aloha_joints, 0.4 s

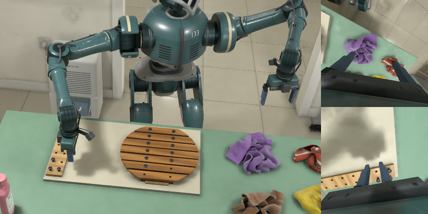R joints 100 67 -112 77 -83 79 -68, 483 -483 854, 0 1 -100, 97 -25 0, 27. L joints -30 129 32 100 122 -80 28, 437 338 1018, 0 0 -100, 0 100 0, 110. Torso joints 323. Base. Camera 1766 -457 2218, -73 18 -66, 18 98 6
[-0.525, 2.253, 0.554, 1.747, 2.132, -1.403, 0.488, 1.00, 1.752, 1.169, -1.947, 1.338, -1.448, 1.379, -1.178, 0.24, 0.323, 0.000, 0.000, 0.000]

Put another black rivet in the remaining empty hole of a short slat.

[-0.526, 2.253, 0.554, 1.746, 2.131, -1.402, 0.488, 1.00, 1.776, 1.230, -1.995, 1.204, -1.420, 1.378, -1.377, 0.24, 0.323, 0.000, 0.000, 0.000]
